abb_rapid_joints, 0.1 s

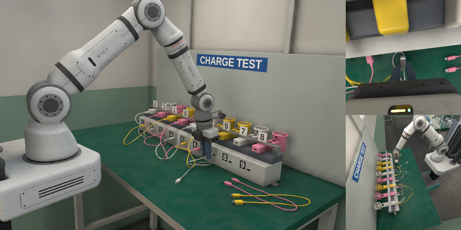R joints 20 44 105 4 22 -11, 590 -189 50, 16 -3 -99, -21 -98 0, 15. Torso joints 533. Base. Camera -308 -822 472, 72 66 -23, 68 -73 2
MoveAbsJ [20.2,43.6,105.1,3.6,22.2,-11.0], vmax, fine, tool0;
g_MoveTo 14.9;
Set_torso [533.4];
Set_base [0.0,0.0,0.0];

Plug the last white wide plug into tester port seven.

MoveAbsJ [20.2,44.1,104.0,4.4,22.8,-13.8], vmax, fine, tool0;
g_MoveTo 0.3;
Set_base [0.1,0.0,0.0];
